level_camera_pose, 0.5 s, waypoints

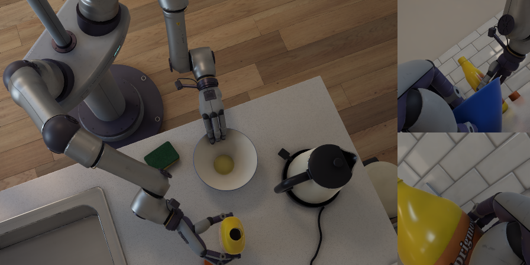R 87 1231 33, 97 22 14, 14 0 -99, 91, tips 18 -3 137, 27 105 139, 5 104 138, -17 104 133. L 43 1272 321, 19 57 -80, -8 82 57, 0, tips 17 -38 136, 23 -56 138, 6 -53 135, -12 -53 134. Camera 2246, 0 97 26, 100 0 0
R522808258597522514514500401091t500500500i500500500m500500500r500500500 L511818330519557420492582557000t500500500i500500500m500500500r500500500

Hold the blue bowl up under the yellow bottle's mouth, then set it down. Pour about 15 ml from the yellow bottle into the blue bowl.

R522808258596522514514500401106t500478491i502519491m500524492r498523493 L511818330519557420492582557003t500503500i500499500m500498500r500497500
